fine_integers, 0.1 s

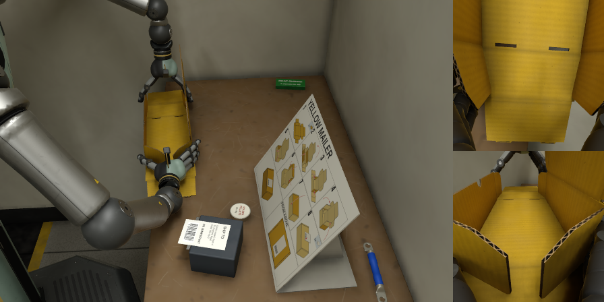R 479 3 25, 36 93 -12, 93 -35 8, 126, tips 0 -97 132, 23 86 142, 0 76 145, -23 77 146. L 555 258 42, -10 -25 -96, -95 31 2, 126, tips 0 91 134, 23 -83 141, 0 -70 147, -23 -64 147. Base. Camera 209 -1027 942, 31 69 -66, 91 -42 -2
47911,315,2483,-15502,-11649,-14521,12610,0,-9662,13159,2303,8634,14170,0,7640,14468,-2303,7703,14600,55531,25778,4169,17146,-23464,2136,12610,0,9129,13402,2303,-8295,14064,0,-7036,14652,-2303,-6382,14663,0,0,0

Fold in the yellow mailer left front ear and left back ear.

47698,496,1550,-15062,-11307,-14659,12576,0,-8970,13654,2303,7871,14556,0,6685,14838,-2303,6466,15078,55618,25801,4114,17154,-23456,2131,9289,0,5829,14702,2303,-6395,14764,0,-4735,15152,-2303,-4383,14963,-8,2,1
